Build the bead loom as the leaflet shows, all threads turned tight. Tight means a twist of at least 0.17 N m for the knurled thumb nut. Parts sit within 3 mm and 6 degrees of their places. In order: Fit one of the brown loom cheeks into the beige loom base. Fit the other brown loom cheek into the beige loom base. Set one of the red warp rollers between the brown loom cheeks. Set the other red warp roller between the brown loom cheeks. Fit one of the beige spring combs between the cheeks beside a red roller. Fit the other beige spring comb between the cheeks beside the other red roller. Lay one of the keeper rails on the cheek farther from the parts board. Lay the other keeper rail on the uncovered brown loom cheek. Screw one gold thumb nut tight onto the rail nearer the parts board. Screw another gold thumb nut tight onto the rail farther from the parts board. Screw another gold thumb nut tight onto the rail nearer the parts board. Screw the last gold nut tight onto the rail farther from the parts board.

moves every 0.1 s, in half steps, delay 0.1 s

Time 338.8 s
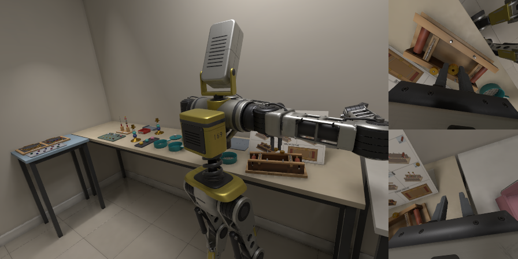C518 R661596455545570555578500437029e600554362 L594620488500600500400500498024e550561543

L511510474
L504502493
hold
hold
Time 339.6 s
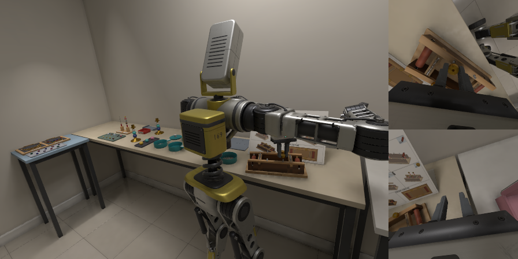C518 R661596455545570555578500437029e600554362 L597624481499600500400499494024e553563537

L500518500
L500516500
L500510500
hold
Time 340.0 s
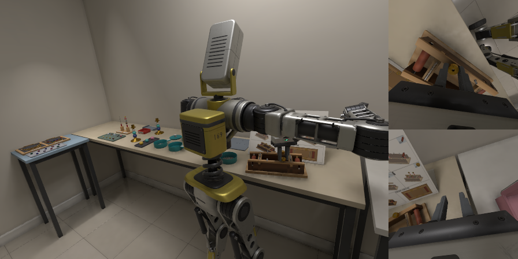C518 R661596455545570555578500437029e600554362 L597627480500600500400500494024e553565536

hold
L500502500500546500500
L500502500500592500500
L500502500500610500500e502490498
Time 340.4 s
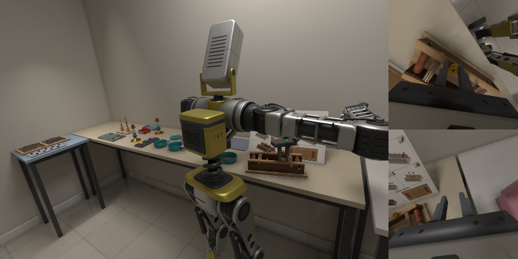C518 R661596455545570555578500437029e600554362 L597627480500600500400500507024e553564536

L500502500500612500500
L500502500500614500500
L502502500500614500500
L502502500500612500500e502488498
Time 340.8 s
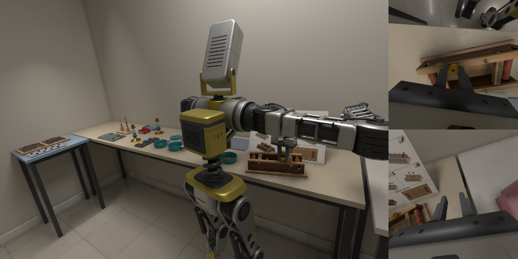C518 R661596455545570555578500437029e600554362 L597627480500600500446500584024e553563536

L502502500500612498500
L502502500500612498500
L502502500500612500500
L502502500500612500500
